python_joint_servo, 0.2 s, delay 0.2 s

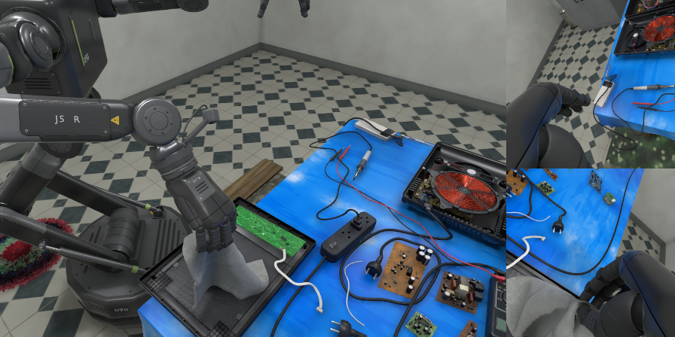R joints 14 100 -23 111 62 -62 74, 398 -534 213, -5 6 -100, 71 -70 -8, 2, tips 17 41 122, 21 58 125, 3 58 125, -12 53 122, -28 55 109. L joints 95 1 -49 66 40 -104 45, 600 -3 447, -1 0 -100, -100 0 1, 96, tips 15 12 123, 21 -106 124, 4 -106 125, -13 -107 122, -28 -104 102. Torso joints 267. Camera 428 -914 667, 8 77 -63, 99 -10 0
right.servo_j([0.246, 1.738, -0.407, 1.933, 1.083, -1.089, 1.297])
right.gripper.move(0.002)
right.move_thumb(0.017, 0.041, 0.122)
right.move_index(0.021, 0.058, 0.125)
right.move_middle(0.003, 0.058, 0.125)
right.move_ring(-0.012, 0.053, 0.122)
right.move_little(-0.028, 0.055, 0.109)
left.servo_j([1.651, 0.020, -0.855, 1.159, 0.695, -1.821, 0.783])
left.gripper.move(0.096)
left.move_thumb(0.015, 0.012, 0.123)
left.move_index(0.021, -0.106, 0.124)
left.move_middle(0.004, -0.106, 0.125)
left.move_ring(-0.013, -0.107, 0.122)
left.move_little(-0.028, -0.104, 0.102)
torso.move(0.267)

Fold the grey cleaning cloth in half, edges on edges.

right.gripper.move(0.000)
right.move_thumb(0.016, 0.051, 0.118)
right.move_index(0.021, 0.050, 0.122)
right.move_middle(0.005, 0.054, 0.123)
